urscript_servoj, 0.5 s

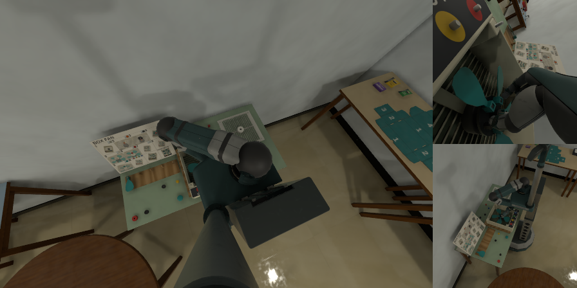R joints -43 96 136 -97 -36, 227 145 837, 41 -11 -91, 33 94 4, 25, tips 15 19 125, 16 75 125, 7 42 72. Torso joints 865. Base. Camera -8 153 1791, 34 -13 -93, -37 -93 0
servoj([-0.7474, 1.6679, 2.3717, -1.6913, -0.6326])
rq_move(190)
set_thumb([0.015, 0.019, 0.125])
set_index([0.016, 0.075, 0.125])
set_middle([0.007, 0.042, 0.072])
set_torso([0.865])
set_base([0.000, 0.000, 0.0000])

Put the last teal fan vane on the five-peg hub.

servoj([-0.6625, 1.7069, 2.3535, -1.7998, -0.3153])
rq_move(183)
set_thumb([0.015, 0.018, 0.125])
set_index([0.016, 0.076, 0.125])
set_middle([0.006, 0.044, 0.074])
set_base([0.000, 0.000, 0.0005])
